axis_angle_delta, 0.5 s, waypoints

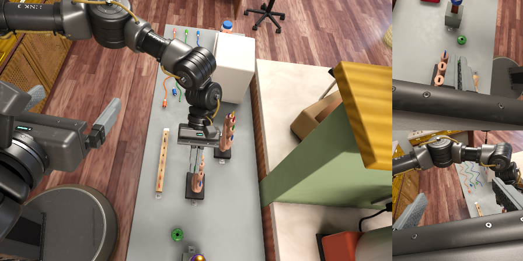R 397 -40 545, 34 86 -37, 93 -36 4, 110. L 616 -54 217, -18 -66 -73, -97 26 0, 3. Camera 493 -297 863, 20 48 -85, 97 -21 11

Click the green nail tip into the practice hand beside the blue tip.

right position: 0.0 0.0 0.0
left position: 2.2 -0.6 -1.0; rotation: 0.48 -0.30 0.82 0.1; gripper: 0.0
